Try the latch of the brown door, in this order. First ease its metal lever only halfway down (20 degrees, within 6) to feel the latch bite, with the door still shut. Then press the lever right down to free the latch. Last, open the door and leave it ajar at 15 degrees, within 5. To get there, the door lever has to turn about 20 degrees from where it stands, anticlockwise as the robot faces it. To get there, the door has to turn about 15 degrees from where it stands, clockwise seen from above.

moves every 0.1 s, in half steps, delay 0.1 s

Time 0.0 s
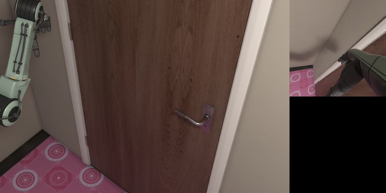C547 R401750557500600500489500599115t519487648i527625649m505626650r484626645e383760480

hold
R500504500
R500516500e500518500
R500534500e501534502
R500546500e500546500
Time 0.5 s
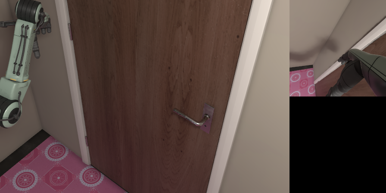C547 R401754557500600500489500599115t519487648i527625649m505626650r484626645e383764480

R500552500e498550496
R500552500e498548496
R500544500e499544498
R500540500e500542500
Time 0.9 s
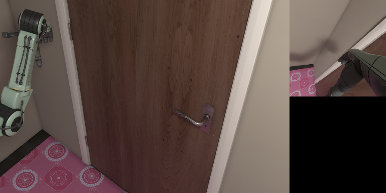C547 R401765557500600500489500599115t519487648i527625649m505626650r484626645e383774479

R500542500e500542500
R500536500e501538502
R500520500e503526505
hold
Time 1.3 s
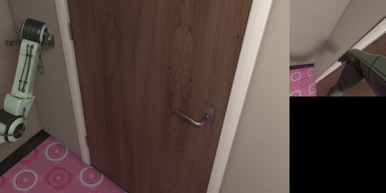C547 R401772557500600500489500599115t519487648i527625649m505626650r484626645e383781480

R499500498
hold
hold
hold
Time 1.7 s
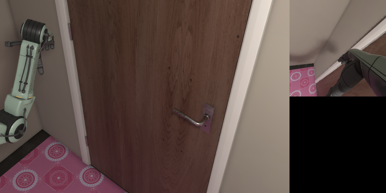C547 R401772557500600500489500599115t519487648i527625649m505626650r484626645e383782480

Rt504502501i500502499
Rt537525502i501512495m500509499r500503499
Rt566560489i504530483m500522496r498514495
Rt566592465i506538475m500540486r497525490
Rt525604445i506534474m501546476r495534481
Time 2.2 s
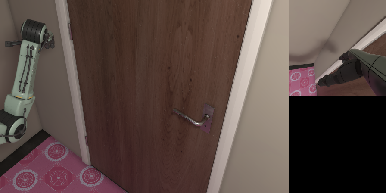C547 R401772557500600500489500599089t585541638i531649637m505649645r482640641e383782480

Rt485583451i504520483r496532478
Rm501515487r497520483
Rt489513492i500502497m500502497r499504497
Rt497501500i499484510m500494505r500493505
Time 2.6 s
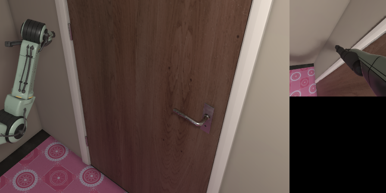C547 R401772557500600500489500599033t573622590i534668620m506681625r478670620e383782480

Rt503496503i497455515m500463518r502475515
Rt502496503i497442509m500439513r503450514
Rt505494504i497448494m500436500r504441502
Rm500458492r503453492
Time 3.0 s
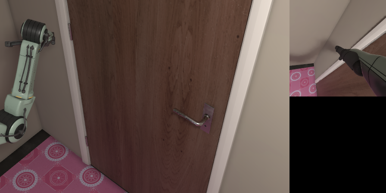C547 R401772557500600500489500599000t577617593i531608632m506621640r481619637e383782480

Rr501478492
Rt501499501m500493498r500492496
Rr500497498
R505500497
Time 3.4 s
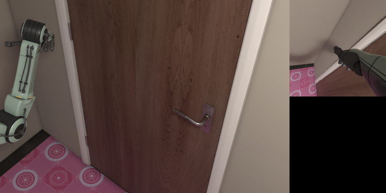C547 R401772557500600500489500599000t580614595i530597626m506602634r483596627e383782480

R518500491504504498500
R539502479508508498500
R563506466512510496500
R582508458514512497500
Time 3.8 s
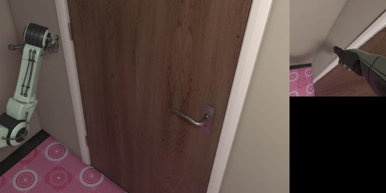C547 R409773553502600505494495600000t580614595i530597626m506601633r483595627e387785475

R589508454514516497500
R591510453515516494500
R591510453515516494500
R591512453515516494500
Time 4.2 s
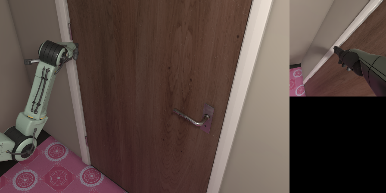C547 R430775543506598517506483598000t580614595i530597626m506601633r483595627e394791464

R592512455515516494500
R592514455515516494500
R591514458516516496500
R591514458516516496500
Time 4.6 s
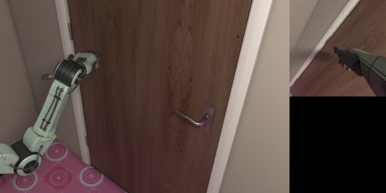C547 R451778534512595527517471594000t580614595i530597626m506601633r483595627e399795453

R591514458515516494500
R591516458517516493500
R592516460517516493500
R592516460515516494500
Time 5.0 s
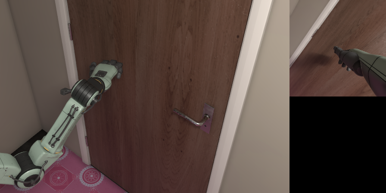C547 R472781526519591537526459587000t580614595i530597626m506601633r483595627e403798443

R592516460515516494500
R592518460515516494500
R593518461515516494500
R594518463516516491500
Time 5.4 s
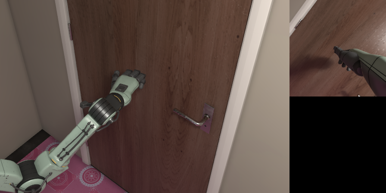C547 R493784518526586544535449578000t580614595i530597626m506601633r483595627e407798436

R592518464516516491500
R592520464515516494500
R592520464515516494500
R590520465515516494500
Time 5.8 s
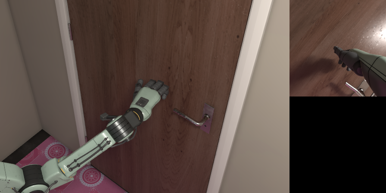C547 R514788510535579550541439567000t579614595i530597626m506601633r483595627e411795431

R588520469515514494500
R574516474512514493500
R551510481509510495500
R528504492505506497500
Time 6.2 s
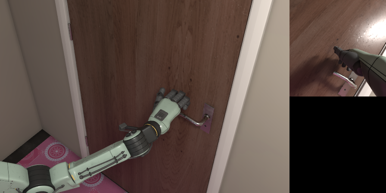C547 R529792505542573554545432558000t579614595i530597626m506601633r483595627e416792429

R509502500
R501500502
hold
hold
hold
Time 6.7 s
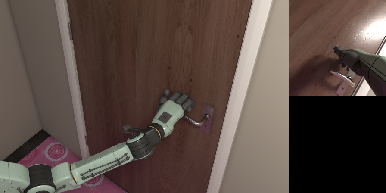C547 R532792504543572554545431556000t579614595i530597626m506601633r483595627e417790429

hold
R498500501
R498500501
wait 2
R507510505
R515520510
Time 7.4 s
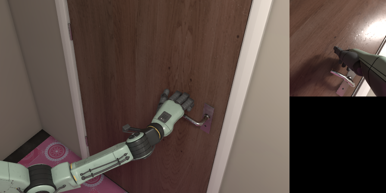C547 R532792504543572554545431556000t579614595i530597626m506601633r483595627e417791429

R516534512
R514544509
R509546504
R505542502
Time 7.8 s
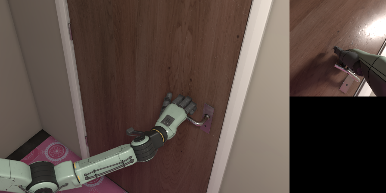C547 R535802507543572554545431556000t579614595i530597626m506601633r483595627e419788430

R502540499
R500536500
R500526500
R498516501
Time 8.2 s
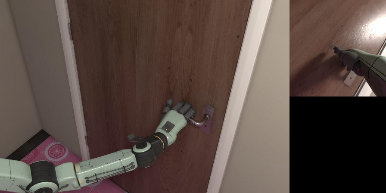C547 R536809507543572554545431556000t579614595i530597626m506601633r483595627e419788430

R497506499
hold
Rr500499500
R500502500
hold
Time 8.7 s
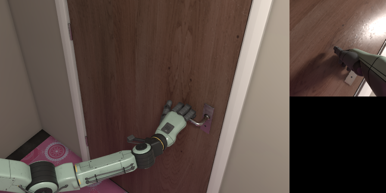C547 R536810506543572554545431556000t579614595i530597626m506601633r483595627e419788430

R502506499497500495500
R505512497494500492500
R506516494489500488500
R510518493486502483500r500498500
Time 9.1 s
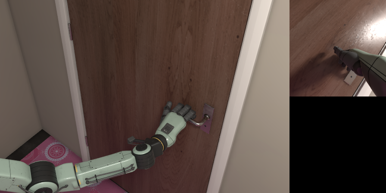C547 R537812506548572550541431560000t579614595i530597626m506601633r483595627e419788430

R511520492485500481500
R510520490485500481500
R512518489486500483500
R511518492487500484500
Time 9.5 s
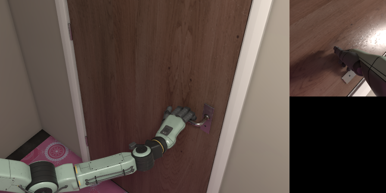C547 R539814504557570543532433567000t579614595i530597626m506601633r482594627e419788430

R510514493489500488500
R506510494494500492500
R504506498
R502506499497502499500
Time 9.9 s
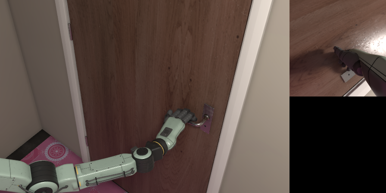C547 R541816502563567539526435571000t579614595i530597626m506601633r482594627e419787430

hold
hold
hold
R505508497497500495500
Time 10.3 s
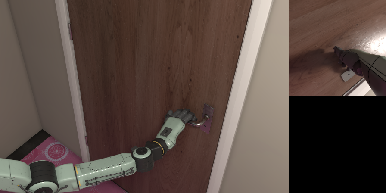C547 R541816502563567538526435571000t579614595i530597626m506601633r482594627e419788430

R510512493492500489500
R516516487484500483500
R520518482481500476500
R522516481479500473500r501499501
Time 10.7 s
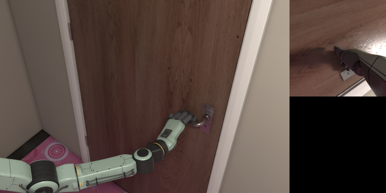C547 R545818499572562531518440578000t579614595i530597626m506601633r482594627e420786430

R522516481478500476500
R518514483482500480500
R514510488488500486500r500499500
R510508493494500492500i501499500m500500499
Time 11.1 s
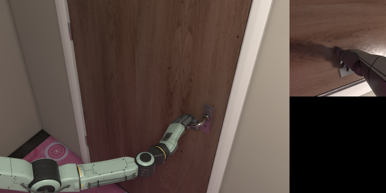C547 R548819496581554525509448585000t579614595i530597626m506601633r483595628e422784430

R504506495
R498506492498502501500r500499499
R491506487498504501500m501500500
R481506478500506500500
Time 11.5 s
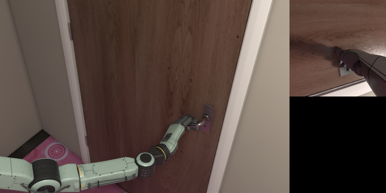C547 R549820495582553523509450586000t579614595i531597626m506601632r483595627e422784430

R471506468502506499500
R460504460502508499500i499499500
R453504455503510501500r500498500
R446502459508512507500m499500501
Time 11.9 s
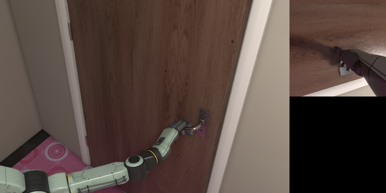C547 R540820488583553517515449585000t579614595i530597626m507601633r483595626e409800426

R442498463514512513500
R437494472520510516500
R436492478524510519500i500500499
R435492480526512522500
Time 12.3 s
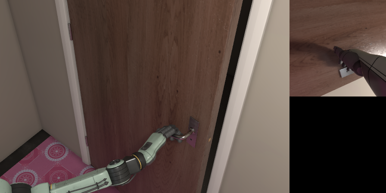C547 R526819482577560518528442576000t579614595i530596626m506602634r483594626e395811421

R435490480526512522500
R439488483527510520500r500499501
R445488486524508519500i500500501
R456490490520508516500
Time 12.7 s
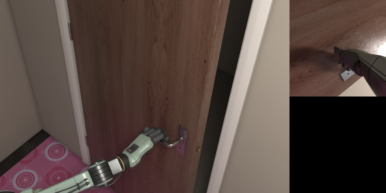C547 R514816479570567524541435564000t579614595i530597625m506601634r483594627e385816419

R467492493516506512500
R475496495512504509500
R485498497508504507500
R493500499505502504500
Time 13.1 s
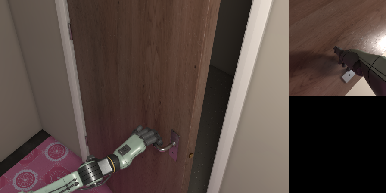C547 R506814477566570528549432555000t579614595i530597626m506601634r483594627e378819417

Rr500499499
hold
hold
R500494504507500505500
R498482508515500510500
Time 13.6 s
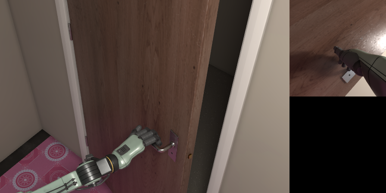C547 R506814477565570528549432554000t579614595i530597626m506601634r483594626e378819417

R496466509518500513500
R495454512518500513500
R494442510516500512500r500501500
R494434506512500509500
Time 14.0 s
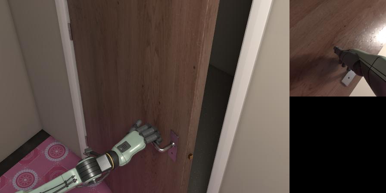C547 R504806480558572538556431545000t579614595i530597626m506601634r483593626e381818418

R490426499
R484420491
R467424477
R452436465
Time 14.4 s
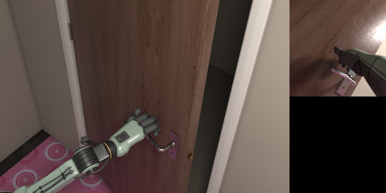C547 R501789479556572540558431542000t579614595i530597626m506601634r483594626e385816418

R438456456
R434472454
R449488464
R467496477
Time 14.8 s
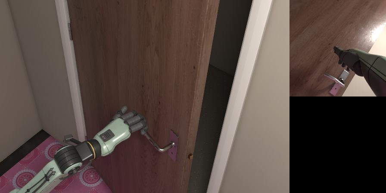C547 R488780469557572540558430542000t579614595i530597626m506601634r483594626e379819415

R485500490
hold
hold
hold
